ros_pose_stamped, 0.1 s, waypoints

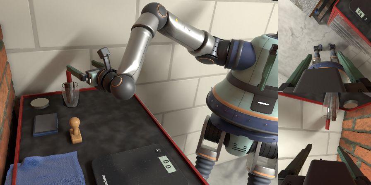R 379 -606 192, -46 -89 -7, 89 -46 -1, 80. L 347 -19 240, 0 0 -100, 0 -100 0, 80. Camera 955 -184 473, -83 -30 -47, -38 92 7
right_pose: {position: {x: 0.3786, y: -0.6061, z: 0.1921}, orientation: {x: 0.622, y: 0.382, z: -0.585, w: 0.354}}
right_gripper: {position: 0.0800}
left_pose: {position: {x: 0.3472, y: -0.0190, z: 0.2402}, orientation: {x: 1.000, y: 0.000, z: 0.001, w: 0.001}}
left_gripper: {position: 0.0800}

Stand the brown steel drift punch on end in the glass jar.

finished: true
